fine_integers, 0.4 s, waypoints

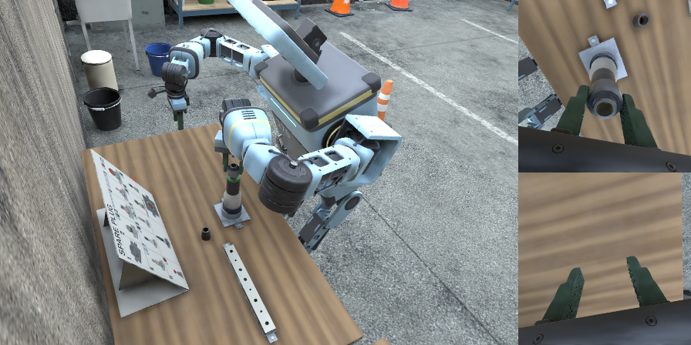R 410 -339 165, -1 -1 -100, -1 -100 1, 52. L 342 55 233, 1 1 -100, 82 -58 0, 37. Base. Camera 669 788 954, -37 -64 -67, -90 43 8
41039,-33901,16495,31317,-223,-81,5216,34207,5539,23346,-27851,-14467,-194,3739,0,0,0

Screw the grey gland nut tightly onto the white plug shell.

41033,-33897,16614,31321,-227,-43,5216,33364,3907,23566,-27586,-15065,-93,2741,10,-8,1
